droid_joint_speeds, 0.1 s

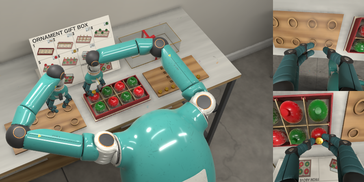R joints 136 26 -89 78 110 -82 -12, 484 106 80, 0 2 -100, -1 100 2, 16, tips 0 -17 145, 12 16 147, -12 16 147. L joints 118 95 -70 120 -72 97 -36, 430 300 132, 1 4 -100, 0 -100 -4, 23, tips 0 21 145, 12 -19 146, -12 -19 147. Torso joints 360. Base. Camera -585 524 1543, 53 -33 -79, -47 -88 5

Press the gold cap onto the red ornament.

[0.00, 0.00, 0.00, 0.00, 0.00, 0.00, 0.00, 0.93, 0.000, 0.010, 0.000, 0.000, -0.015, 0.000, 0.000, -0.014, 0.000, 0.00, 0.00, 0.00, 0.00, 0.00, 0.00, 0.00, 0.82, 0.000, 0.000, 0.000, 0.000, 0.000, 0.000, 0.000, 0.000, 0.000, 0.000, 0.000, 0.000, 0.00]
